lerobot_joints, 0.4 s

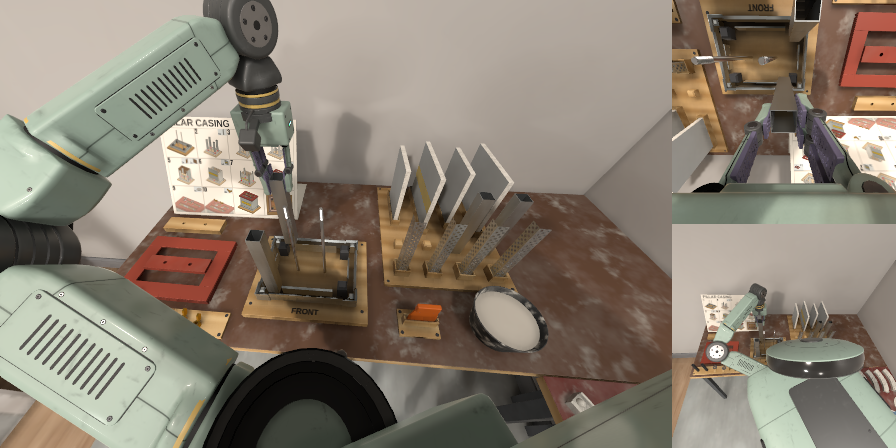R joints -54 109 61 106 62 110 140, 631 -25 247, 0 -1 -100, 37 93 -1, 27. Torso joints 612. Base. Head -17 47. Camera 232 -24 529, 65 -20 -73, -30 -95 0
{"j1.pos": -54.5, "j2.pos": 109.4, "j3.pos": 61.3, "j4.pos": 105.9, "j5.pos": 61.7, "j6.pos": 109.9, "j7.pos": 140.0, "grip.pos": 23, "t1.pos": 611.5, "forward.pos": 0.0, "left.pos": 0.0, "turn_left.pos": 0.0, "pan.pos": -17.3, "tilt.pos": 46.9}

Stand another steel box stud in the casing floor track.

{"j1.pos": -58.2, "j2.pos": 110.6, "j3.pos": 63.1, "j4.pos": 105.6, "j5.pos": 61.6, "j6.pos": 108.2, "j7.pos": 144.6, "grip.pos": 12, "t1.pos": 611.9, "forward.pos": 0.0, "left.pos": 0.2, "turn_left.pos": 0.0, "pan.pos": -17.3, "tilt.pos": 46.9}
